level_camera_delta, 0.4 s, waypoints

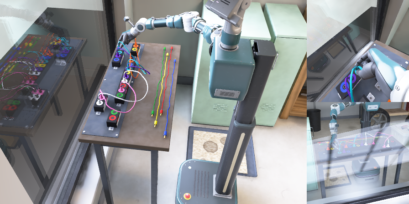R -223 1029 1628, -56 70 -44, -36 28 89, 0, tips 4 38 123, 17 56 125, 6 45 63, -10 43 55, -22 42 51. Base. Camera 1120, 0 69 73, 100 0 0

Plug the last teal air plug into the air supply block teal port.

R499502501497500506500t507512497i501489496m500500500r500500500l501500500 B500500500
